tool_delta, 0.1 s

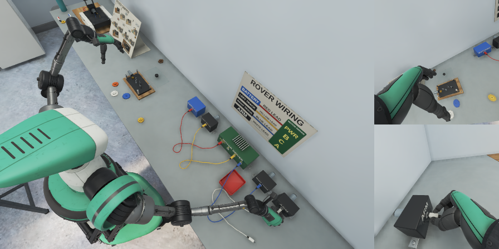R 507 1063 114, 62 71 34, 48 0 -88, 2, tips 14 34 125, 16 57 126, 6 45 64, -10 43 57, -22 41 52. L -363 677 805, 0 100 0, -66 0 -75, 96, tips 15 12 123, 21 -106 124, 4 -106 125, -13 -107 122, -28 -104 102. Base. Camera 1911, 3 86 51, 100 -3 0

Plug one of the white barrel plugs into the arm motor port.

R501499502500500500499t503514496i503485495m500500500r500500499l500500499 L500499500 B500500500
